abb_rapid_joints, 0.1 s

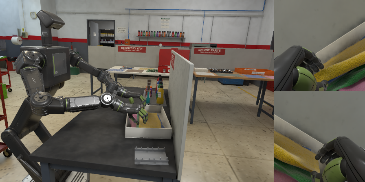R joints 48 39 -54 82 -159 32 -133, 677 -215 67, 46 15 -88, 88 9 47, 26, tips 15 26 124, 21 68 125, 4 68 125, -13 68 122, -28 70 109. L joints 60 11 -78 78 -4 -67 86, 649 -9 67, 48 -4 -88, -87 -10 -48, 26, tips 15 -26 124, 21 -67 125, 4 -68 125, -13 -68 122, -28 -69 109. Torso joints 440. Base. Camera 772 -1140 481, -13 96 -25, 99 14 4
T_ROB_R: MoveAbsJ [47.8,39.3,-54.0,81.8,-159.2,32.5,-132.7], vmax, fine, tool0;
T_ROB_R: g_MoveTo 26.5;
T_ROB_R: Set_thumb [15.1,26.1,124.3];
T_ROB_R: Set_index [21.1,67.6,125.3];
T_ROB_R: Set_middle [3.8,67.6,125.0];
T_ROB_R: Set_ring [-12.6,67.6,121.6];
T_ROB_R: Set_little [-27.9,69.6,109.2];
T_ROB_L: MoveAbsJ [60.1,10.9,-78.2,77.6,-3.9,-67.3,86.2], vmax, fine, tool0;
T_ROB_L: g_MoveTo 26.1;
T_ROB_L: Set_thumb [15.0,-26.2,124.3];
T_ROB_L: Set_index [21.0,-66.9,125.4];
T_ROB_L: Set_middle [4.4,-67.7,125.3];
T_ROB_L: Set_ring [-12.9,-67.8,121.8];
T_ROB_L: Set_little [-27.5,-69.3,109.4];
Set_torso [440.0];
Set_base [0.0,0.0,0.0];

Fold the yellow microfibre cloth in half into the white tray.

T_ROB_R: MoveAbsJ [49.1,41.4,-55.0,85.3,-155.6,36.4,-133.3], vmax, fine, tool0;
T_ROB_R: Set_thumb [15.2,26.2,124.3];
T_ROB_R: Set_index [21.1,67.5,125.3];
T_ROB_R: Set_middle [3.9,67.6,125.0];
T_ROB_R: Set_ring [-12.6,67.7,121.6];
T_ROB_R: Set_little [-27.9,69.7,109.2];
T_ROB_L: MoveAbsJ [61.5,11.6,-78.3,80.7,0.2,-70.3,85.0], vmax, fine, tool0;
T_ROB_L: g_MoveTo 26.0;
T_ROB_L: Set_thumb [14.9,-26.3,124.3];
T_ROB_L: Set_index [21.3,-67.2,125.8];
T_ROB_L: Set_middle [4.4,-67.8,125.3];
T_ROB_L: Set_ring [-12.9,-67.9,121.7];
T_ROB_L: Set_little [-27.5,-69.5,109.4];
